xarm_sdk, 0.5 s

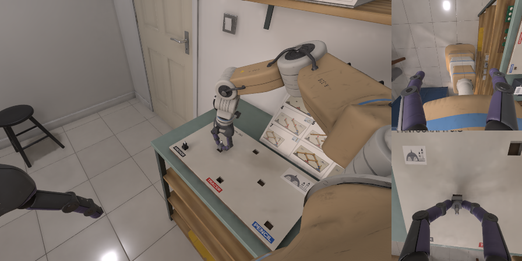R 435 -492 55, 9 -10 -99, -100 0 -9, 17, tips 0 -17 145, 0 17 146. L 280 48 352, 0 0 -100, 0 -100 0, 126, tips 0 75 146, 0 -74 147. Base. Head -40 42. Camera 82 -57 635, 57 -48 -67, -64 -77 0
right.set_servo_cartesian([435.1, -492.0, 54.6, -174.8, -5.5, -90.7])
right.set_gripper_position(114)
right.move_thumb(0.0, -16.9, 145.4)
right.move_index(0.0, 16.6, 146.2)
left.set_servo_cartesian([279.9, 48.1, 352.1, -179.9, 0.2, 0.0])
left.set_gripper_position(850)
left.move_thumb(0.0, 74.6, 146.0)
left.move_index(0.0, -74.0, 146.6)
base.move(0.0, 0.0, 0.0)
head.move(-40.1, 42.1)

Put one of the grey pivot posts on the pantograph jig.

right.set_servo_cartesian([435.2, -492.1, 43.2, -174.8, -5.5, -90.7])
right.set_gripper_position(15)
right.move_thumb(0.0, -7.8, 141.9)
right.move_index(0.0, 3.7, 140.9)
left.set_servo_cartesian([279.9, 48.0, 352.0, -179.9, 0.1, 0.0])
base.move(0.3, 0.0, 0.0)
head.move(-40.0, 42.1)
